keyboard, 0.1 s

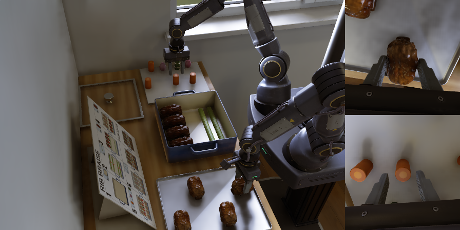R 19 1002 1360, 0 100 0, -98 0 -21, 45. L 246 1042 760, 0 100 0, -32 0 95, 51. Base. Camera 1946, 0 68 73, 100 0 0

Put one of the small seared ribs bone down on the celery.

L> r1 x8
